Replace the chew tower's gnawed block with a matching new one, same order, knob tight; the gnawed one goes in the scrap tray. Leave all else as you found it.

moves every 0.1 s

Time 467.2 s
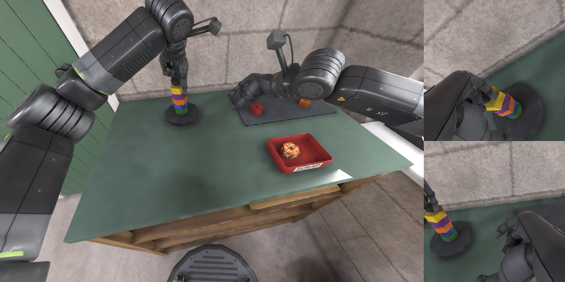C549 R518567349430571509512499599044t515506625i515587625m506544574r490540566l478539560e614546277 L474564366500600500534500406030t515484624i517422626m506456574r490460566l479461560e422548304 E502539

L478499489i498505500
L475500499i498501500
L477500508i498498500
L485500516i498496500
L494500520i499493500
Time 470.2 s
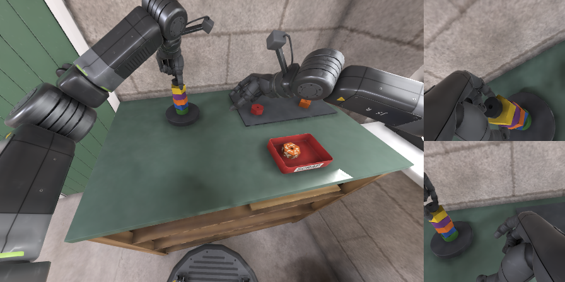C549 R518567349430571509512499599044t515506625i515587625m506544574r490540566l478539560e615546277 L472565375500600500535500406033t515484624i514417625m506456574r490460566l479461560e424548304 E502539

L518498486i501506500
L511498480i501509500
L501499476i500511500
L490499478i499510499
L481499485e482502495
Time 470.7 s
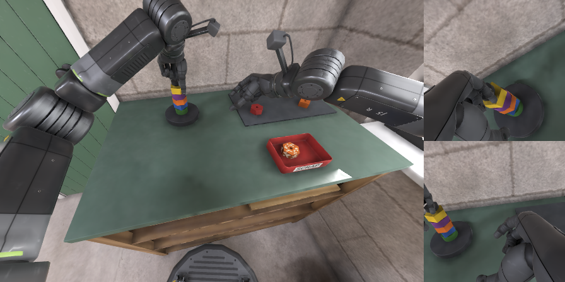C549 R518567349430571509512499599044t515506625i515587625m506544574r490540566l478539560e614546278 L473564366500600500534500406028t515484624i515427625m506456574r490460566l479461560e422549304 E502539

L477500495i499500500e482500494
L479500504i500496500
L484500511i500494500
L491500518i500492500
L500500520i500491501
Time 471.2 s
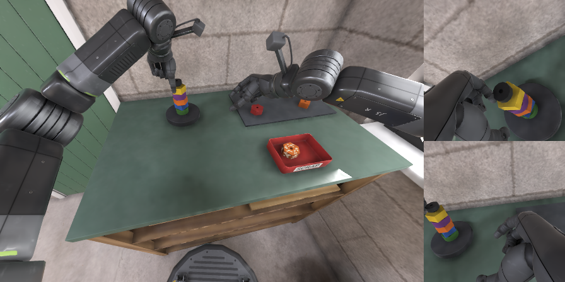C549 R518568349430571509512499599044t515506625i515587625m506544574r490540566l478539560e614547278 L465565371500600499535499406029t515484624i515424625m506456574r490460566l479461560e417550303 E502539

L509500519i500492501
L517499512
L522498503
L520497494i500502500
L516498486i500504500
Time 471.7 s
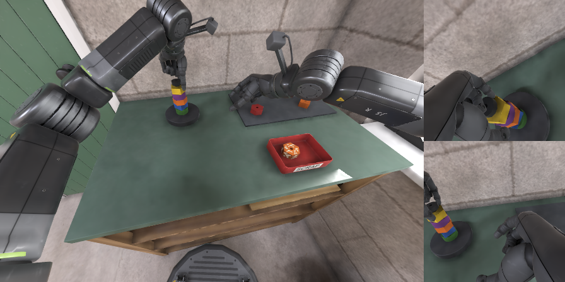C549 R518568349430571509512499599044t515506625i515587625m506544574r490540566l478539560e614547277 L474565374500600499535500406034t515484624i515415625m506456574r490460566l479461560e425548305 E502539

L508499480i500507500
L499499477i500509500
L489499479i499510499
L480499485
L476500494e481500494
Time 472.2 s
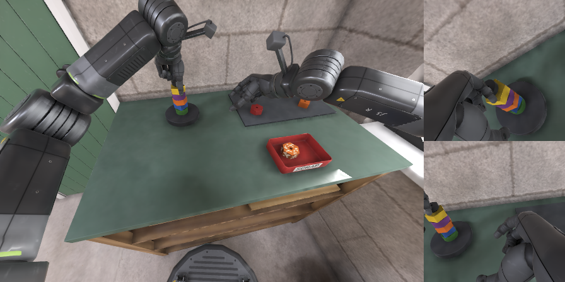C549 R518567349430571509512499599044t515506625i515587625m506544574r490540566l478539560e614547278 L471565365500600500534500406028t515484624i515427625m506456574r490460566l479461560e420550304 E502539

L477500504
L482500513i499496501
L490500518i499496501
L500500519i500493501
L510499518
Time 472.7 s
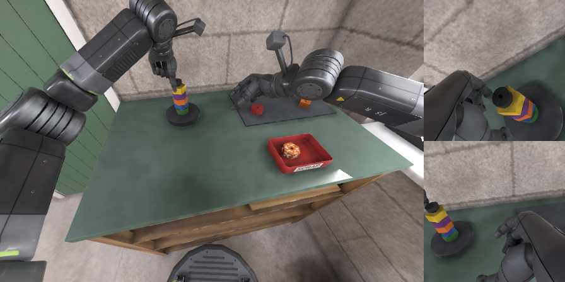C549 R518567349430571509512499599044t515506625i515587625m506544574r490540566l478539560e615547278 L466565373500600499535499406030t515484624i514422625m507456574r490460566l479461560e418549303 E502539

L517499512i501497500
L522498503
L520498493
L516498485i501504500
L508499480
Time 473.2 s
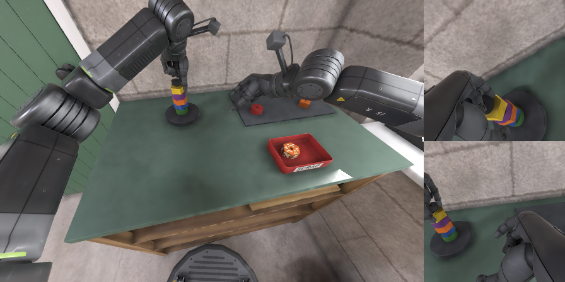C549 R518567349430571509512499599044t515506625i515587625m506544574r490540566l478539560e614546277 L475565372500600500534500406034t515484624i516415626m506456574r490460566l479461560e425548305 E502539

L500499477i500508500
L489499479i499509500
L480499485i498507499
L476500495
L476500504i499498500e486499495
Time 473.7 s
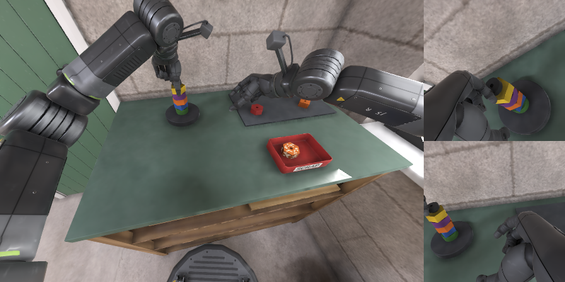C549 R518567349430571509512499599044t515506625i515587625m506544574r490540566l478539560e614547278 L470565366500600500534500406028t515484624i515428625m506456574r490460566l479461560e418551303 E502539

L482500512
L489500518i499493501
L499501520i499492501
L509500519i499492500
L517499512i500494500
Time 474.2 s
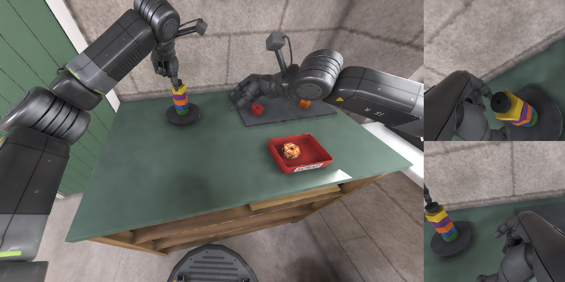C549 R518568349430571509512500599044t515506625i515587625m506544574r490540566l478539560e615547278 L468566375500600499535499406031t515484624i514420625m506456574r490460566l479461560e421549304 E502539

L522498503
L519498500i501500500
L512498502i502503500
L497499505i501503500
L480499506i500503500
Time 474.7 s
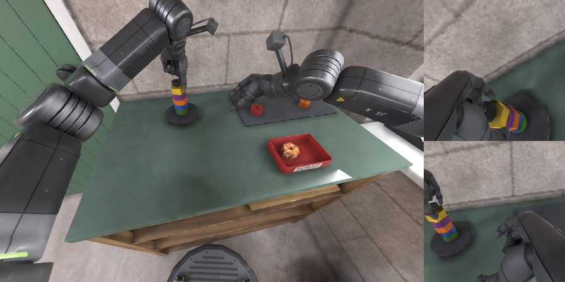C549 R518567349430571509512499599044t515506625i515587625m506544574r490540566l478539560e614547278 L472566377499600499535500406031t515484624i515420625m506456574r490460566l479461560e427548305 E502539

L476500504
hold
L497499498
hold
L500499499
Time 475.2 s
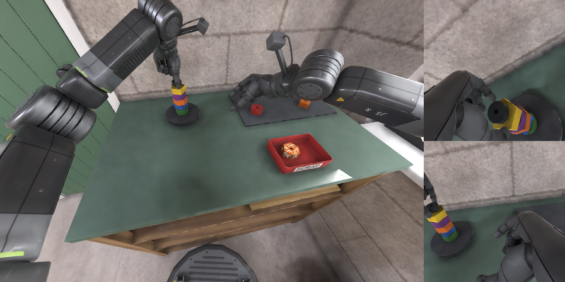C549 R518568349430571509512499599044t515506625i515587625m506544574r490540566l478539560e614547278 L467566378500600500535500406031t515484624i515422625m506456574r490460566l479461560e423549305 E502539

L501499497
L502498493
L508498491501500500500
L515499493e507497502
L519499492
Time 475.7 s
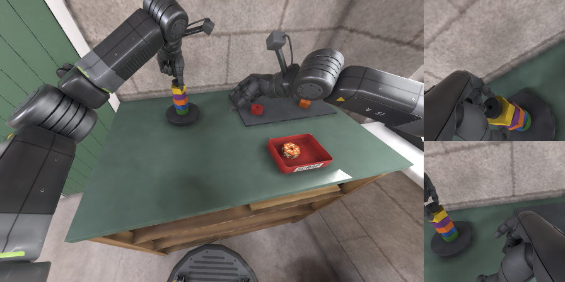C549 R518567349430571509512499599044t515506625i515587625m506544574r490540566l478539560e615546277 L472565375500600500535501406033t515484624i514417625m506456574r490460566l479461560e424548305 E502539

L518499486i501504500
L511499481i501507500
L502499477i501508500
L491498479i500508500
L483499485
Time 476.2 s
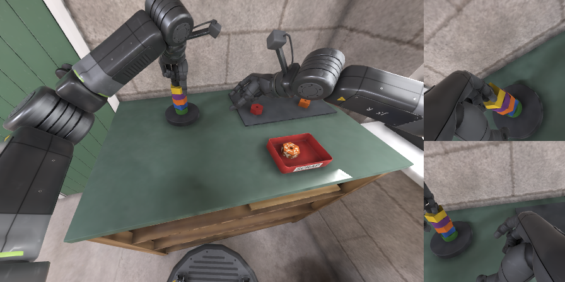C549 R518567349430571509512499599044t515506625i515587625m506544574r490540566l478539560e614546277 L474565366500600501534501406029t515484624i516425625m506456574r490460566l479461560e422549304 E502539

L483500489
L490500490i499498500e489497496
L490499495i499497500e488491495
L482498503i500497500e486492494
L478499514
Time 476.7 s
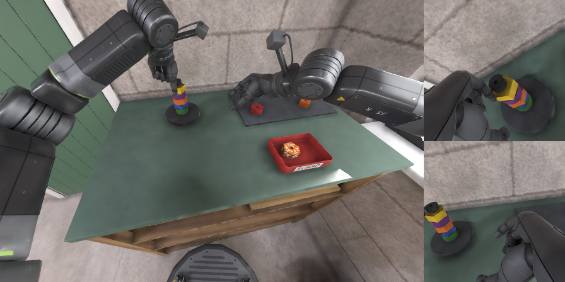C549 R518567349430571509512499599044t515506625i515587625m506544574r490540566l478539560e614547278 L466565365500600500535500406030t515484624i515423625m506456574r490460566l479461560e414548301 E502539

L484499524i500498500
L497500529
L512499527
L515499519
L509499508
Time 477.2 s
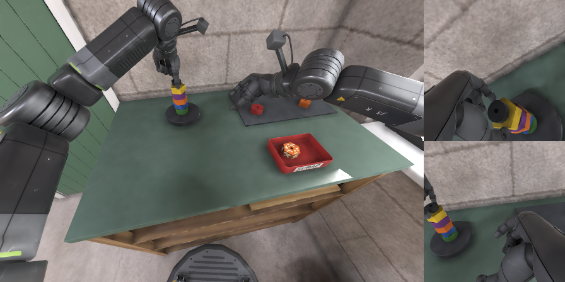C549 R518567349430571509512499599044t515506625i515587625m506544574r490540566l478539560e614546277 L468566378500600500535500406030t515484624i515422625m506456574r490460566l479461560e421546304 E502539

hold
hold
hold
hold
L499498499t500497500i500503500
L499497499t500495500i500505500
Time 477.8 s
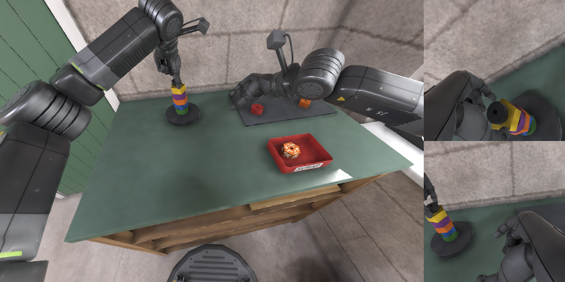C549 R518567349430571509512499599044t515506625i515587625m506544574r490540566l478539560e614546277 L468565378500600500535500406030t515484624i515422625m506456574r490460566l479461560e422546304 E502539

L499498499i500505500
Lt500496500i500505500
Lt500497500i500505500
Lt500497500i500505500
Lt500496500i500505500
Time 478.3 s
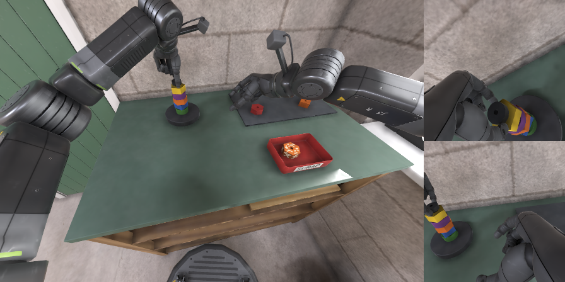C549 R518567349430571509512499599044t515506625i515587625m506544574r490540566l478539560e614546277 L468565378500600500535500406021t516478624i515429626m506456574r490460566l479461560e422546304 E502539

L500499499500502500500t500496499i501505499
L500499499500513500500t501485497i502515496m500500497r500500498l500500498
L499499499500526500500t502475493i504525492r500500497
L499499499500532500500t502473491i504527490m500500497r500500497l501500497e481506494
L499499499500533499500t501476493i503523492m500500497r500500497
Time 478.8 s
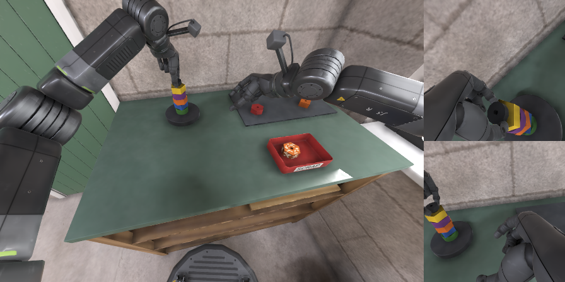C549 R518567349430571509512499599044t515506625i515587625m506544574r490540566l478539560e614546277 L468565378499600500498500400017t517476624i516432625m507456571r490460563l479460557e417548302 E502539

L499499499500533499500t501475492i503525491m500500497r500500497l501499498
L500499499500533500500t500473491i503527490m500500497r500500497l500500498
L500499499501533500500i504527490m500500497r500500497l500500498
L499499499501533500500m500500497l500500498
L499498499500532500500m500500497r500499497l500499498
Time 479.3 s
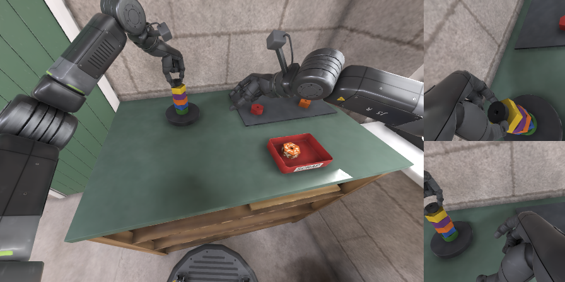C549 R518567349430571509512499599044t515506625i515587625m506544574r490540566l478539560e614546277 L468565378500600500441500419016t518475624i517432625m507456566r490460559l479460554e413552301 E502539

L500499499500532500500
L500499498500526500500m500499498l500499498
L500499498500520500500
L500498498500516500500m500499498r500499499
L500498498501515500500
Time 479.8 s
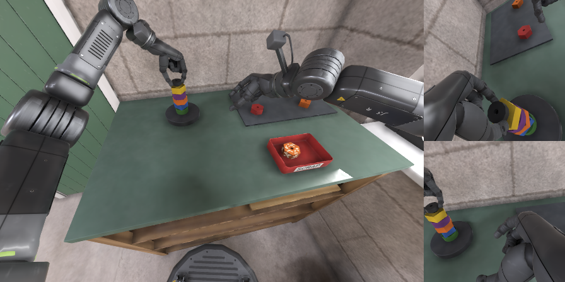C549 R518567349430571509512499599044t515506625i515587625m506544574r490540566l478539560e614546277 L468565378500600500414500449017t518475624i517432625m507455563r490459557l478459551e419551303 E502539

L500498498501516500500
L500499498500515500500r499498499l500499499
L500499498500510500500
hold
hold
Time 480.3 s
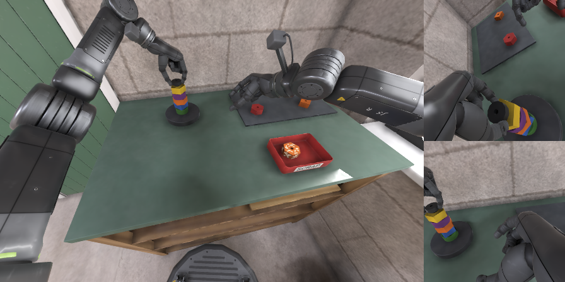C549 R518567349430571509512499599044t515506625i515587625m506544574r490540566l478539560e614546277 L468565378500600500406500465017t518475624i517432625m507455562r490457556l478458551e425548305 E502539

L500498498t499480494i501521493
Lt500493499i500507499
Lt500501500i501500500
L499499499500497500500t500501500i501499500
L499499499500482500500t500501500i501499500e483505497
L499499499500466500500t500501500i501498500
L499499498500457500500t500505500i500494500m500501502r500501501l500501501
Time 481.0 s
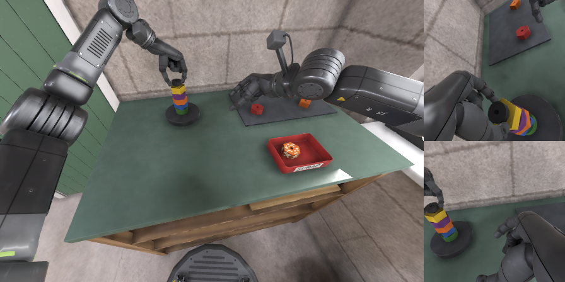C549 R518567349430571509512499599044t515506625i515587625m506544574r490540566l478539560e614546277 L468565378500600500418500442022t517478624i517429626m507455562r490457556l478458551e418550303 E502539

L500499498500455500500t499507500i499492500m500501506r500501502l501502503
L501499499500453499500t498505500i498494500r500502506l501502506
L501499499500453499500i498498500m500500506r500501504l501501503
L500499499500453500500m500500506r501503504l501502503
L500499499500455500500t499500500r500501505l501501503e517487505
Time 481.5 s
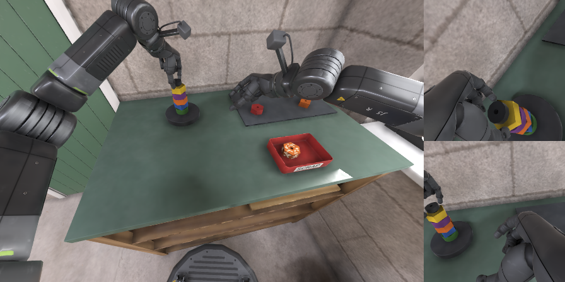C549 R518567349430571509512499599044t515506625i515587625m506544574r490540566l478539560e614546278 L468565378500600500490500400030t516484624i515422626m507456571r490460561l479460556e415549302 E502539

L501499499500469500500m500501503l501501503
L500498499500486500500l500500502
L499498499l500500501
Lr500500501l500500501
Lt500498500i500502500
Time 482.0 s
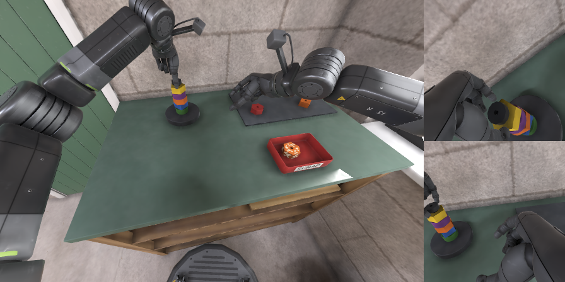C549 R518567349430571509512499599044t515506625i515587625m506544574r490540566l478539560e614546277 L468565378500600500519500402030t515484624i515422626m507457574r490460566l479461559e419546303 E502539

Lt500495500i500505500
L500498498t500495500i500505500
L500499498t500495500i500506500
Lt500496500i500506500
Lt500496500i500506500
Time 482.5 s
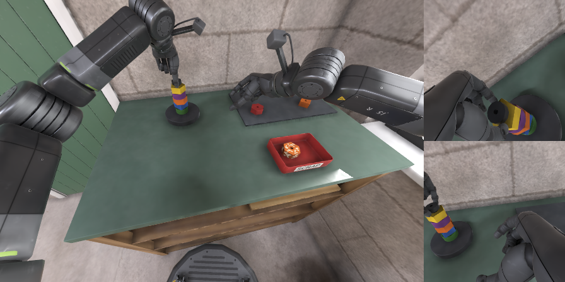C549 R518567349430571509512499599044t515506625i515587625m506544574r490540566l478539560e614546277 L468565378500600500519500402020t515478624i515429626m507457574r490460566l479461559e418546303 E502539

Lt500496500i500501500
Lt500496500
L500499498500501500500t500493499i501510498r500500499
L499499499500511500500t501483495i503521494m500500497r500500497l501499498
L499499499500524500500t502474491i504531489
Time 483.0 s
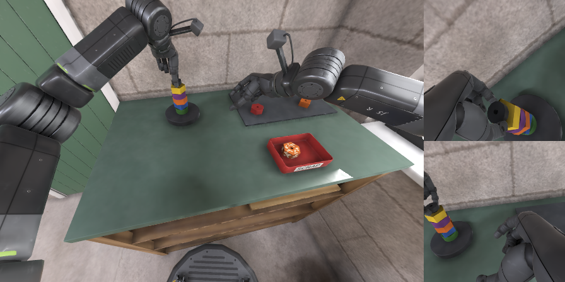C549 R518567349430571509512499599044t515506625i515587625m506544574r490540566l478539560e614546277 L468565378500600500507500400015t517475624i515432626m507457572r490460564l479461558e417547302 E502539

L500499499500531499500t502474491m500500497r500500497l501500497
L500499498500532499500t500473491i506530489m500500497r500500497l501500497
L500499498500526500500t499473491m500500497r500500497
L501499498501518500500t498474491m500500497r500500497l500500498
L501499498500513500500t497473491m500500497r500499497l500500498
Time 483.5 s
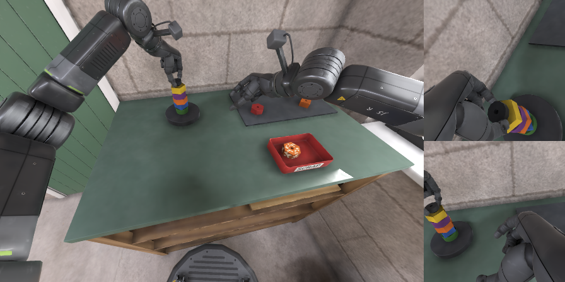C549 R518567349430571509512499599044t515506625i515587625m506544574r490540566l478539560e615546277 L468565378500600501463501407014t519474624i515432626m507457567r490460560l479461554e413550301 E502539

L500499498500512500500
L501499498500511500500m500500497r500499498l500499498
L501499498500511500500
L501499498500511500500t496474490m500499498r500499498
L501499498500512500500e502498500
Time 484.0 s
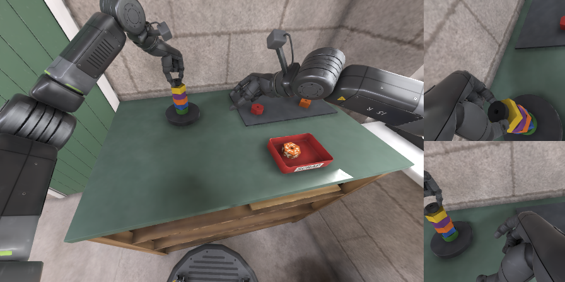C549 R518567349430571509512499599044t515506625i515587625m506544574r490540566l478539560e615546277 L468565378500600501445500416015t519474624i514432626m507456564r490459557l479460552e413551301 E502539

L501499498500512500500t495474490m500499499r500499499l500499499
L501499498500511500500
L501499498500511500500
L501499498500512500500t495474491i506531488r499499499l500499499
L500499499500499500500
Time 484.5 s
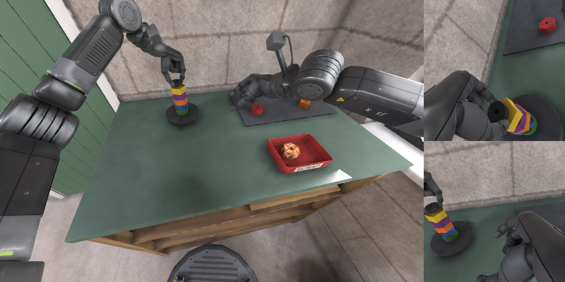C549 R518568349430571509512499599044t515506625i515587625m506544574r490540566l478539560e615547277 L468566378500600501431501428015t519474624i514432626m507455563r490458556l478458551e414551302 E502539

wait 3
L500499499500500500500t495473491r500499500
Lt496478493i505525491
L500498499t498492498i502510498r500499500
Lt501500500i500499500r500501500
Lt500501500i499499500r500501500
Lt500501500i500498500
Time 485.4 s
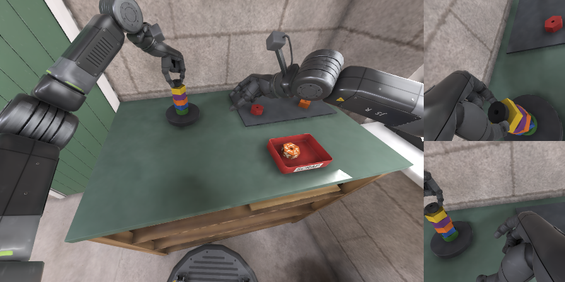C549 R518568349430571509512499599044t515506625i515587625m506544574r490540566l478539560e614547278 L468566378500600501435500424018t518476624i514430626m507456563r490458556l478458551e414551302 E502539

L500492498t499502500i500498500
L499484498t499504500i500495500m500500501r500500501l500500501
L497476493502500499500t498509500i500491500m500501505r500500503l500502504
L495473487504500499500t498513500i501487500m499500506r500501503l501502506
L491479482509500496500m499500506r500502506l501501503
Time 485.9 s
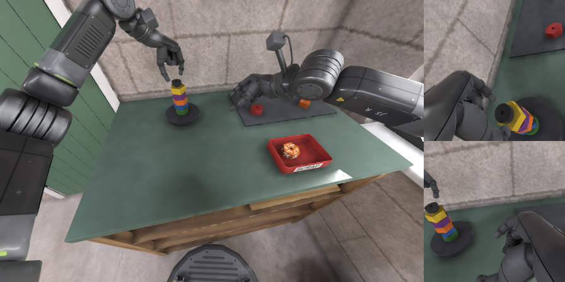C549 R518568349430571509512499599044t515506625i515587625m506544574r490540566l478539560e614547277 L467557376501600503435503424032t516485625i515420626m507456567r490458558l478460554e412548301 E502539

L489487477514500494500m500500506r500501504l501502503
L487493473516500493500t499502500i500499500r500500504l501501503
L487493469517500492500m500500503r500499503l501501503e456519471
L487493469516500492500r500500502
L487494468516500492500r500500502l500500501
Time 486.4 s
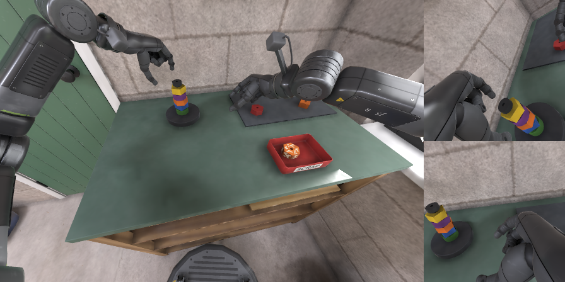C549 R518568349430571509512499599044t515506625i515587625m506544574r490540566l478539560e615547278 L461552363513594532438533429040t515491625i515415626m506456574r490459564l479461559e391558288 E502539

L487494468516500493500l500500501
L487494469516501493500r500501501
L488494471516501493500
L490496475513500494500
L494497481509500496500
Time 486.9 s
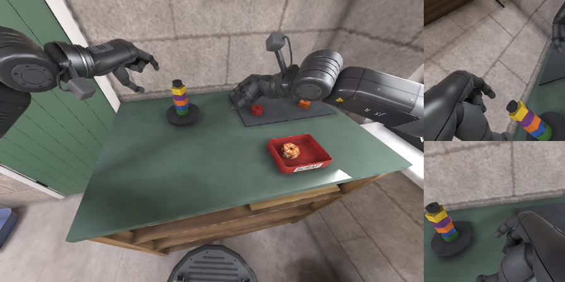C549 R518568349430571509512499599044t515506625i515587625m506544574r490540566l478539560e615547278 L455549349524578557443560443040t515491625i515416626m506456574r490460566l479461560e374565268 E502539

L496497487506500497500
L499498494504501498500
L500499498
L500499499500500500500
hold
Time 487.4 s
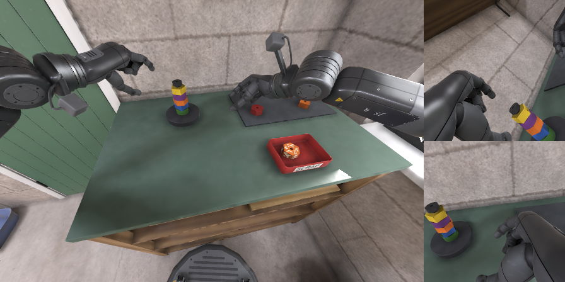C549 R518568350430571509512499599044t515506625i515587625m506544574r490540566l478539560e615547278 L453549346527574562445565447040t515491625i515416626m506456574r490460566l479461560e371565262 E502539

hold
hold
L501499499
hold
hold
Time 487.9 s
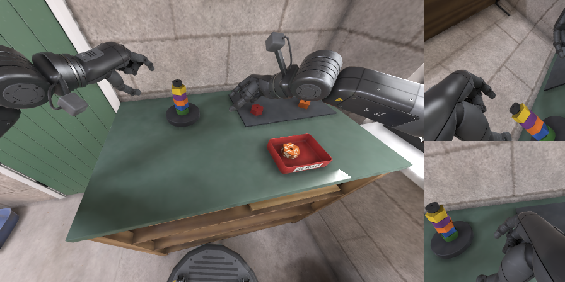C549 R518568349430571509512499599044t515506625i515587625m506544574r490540566l478539560e615547278 L453549346527574562445565447040t515491625i515416626m506456574r490460566l479461560e371565262 E502539

hold
hold
hold
hold
hold
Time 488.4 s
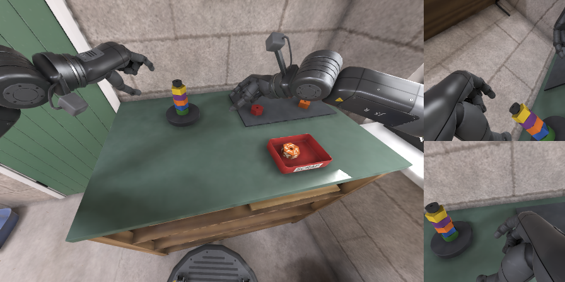C549 R518568349430571509512499599044t515506625i515587625m506544574r490540566l478539560e615547278 L453549346527574562445565447040t515491625i515416626m506456574r490460566l479461560e371565262 E502539

done
